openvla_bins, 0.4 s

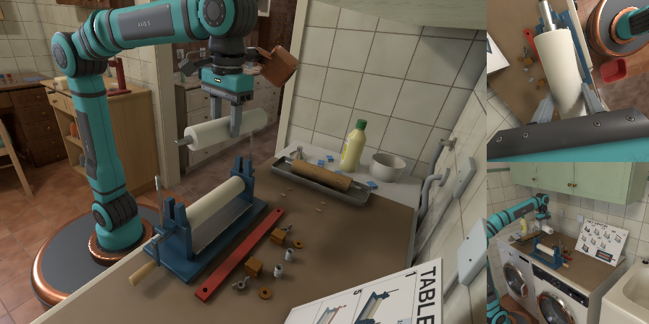R -40 -77 568, -6 87 50, -71 -39 59, 49. Base. Camera 510, 7 -87 -49

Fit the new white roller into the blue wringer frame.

112 173 141 128 113 119 91 128 128 128
